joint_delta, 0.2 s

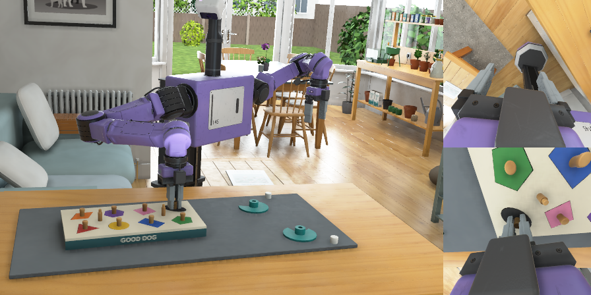R joints 123 110 58 121 -60 -117 77, 345 -476 60, 0 0 -100, -41 -91 0, 13. L joints 168 72 35 131 -23 -116 89, 350 280 228, 0 0 -100, 0 -100 0, 94. Torso joints 805. Base. Camera 1431 -1553 658, -62 74 -26, 75 66 5

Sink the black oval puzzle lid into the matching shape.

R500500497498496504497487 L499498501499500502499500 B500500500
